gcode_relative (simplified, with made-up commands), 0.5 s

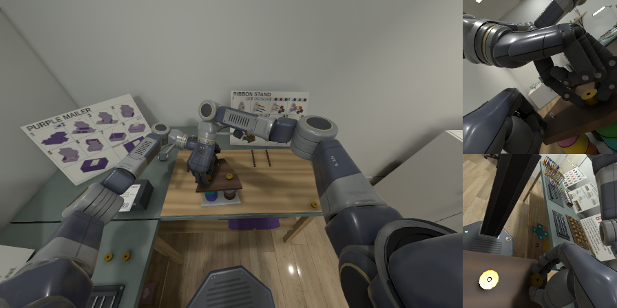R 446 27 165, 1 -1 -100, -86 52 -1, 19, tips 15 29 124, 23 63 126, 6 61 126, -10 40 66, -22 39 59. L 538 -14 155, -15 -57 -81, 21 78 -59, 0, tips 21 -44 80, 17 -47 124, 6 -44 75, -10 -40 66, -23 -38 59. Base. Camera 110 -10 643, 67 -10 -73, -15 -99 0

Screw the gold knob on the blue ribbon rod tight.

T1 G91 G1 X0.5 Y-0.6 Z0.2 A0.5 B-0.2 C-55.9 S1.9
T1 M100 (thumb) 0.2 4.5 -1.6
T1 M100 (index) -0.5 -4.0 -1.4
T1 M100 (middle) 0.2 -2.1 -0.4
T1 M100 (ring) 0.1 0.0 -4.1
T1 M100 (little) -0.2 0.1 -3.0
T2 G91 G1 X-0.1 Y-0.7 Z0.0
T2 M100 (index) -1.3 -1.1 0.2
